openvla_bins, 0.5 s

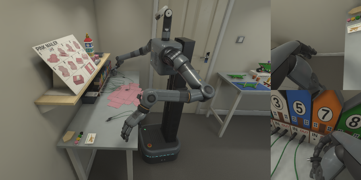R -286 -186 1720, 6 100 4, -100 6 5, 2, tips 17 31 108, 25 55 108, 6 44 68, -13 41 61. L -17 227 732, 0 86 51, 80 -31 51, 96, tips 17 13 122, 29 -106 123, 6 -107 125, -18 -107 121. Base. Camera 743, 0 -86 -51

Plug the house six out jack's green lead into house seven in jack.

128 119 123 128 128 128 0 128 128 128 128 128 128 128 128 128 128 128 128 128 128 128 128 128 128 255 128 128 128 128 128 128 128 128 128 128 128 128 128 128 128
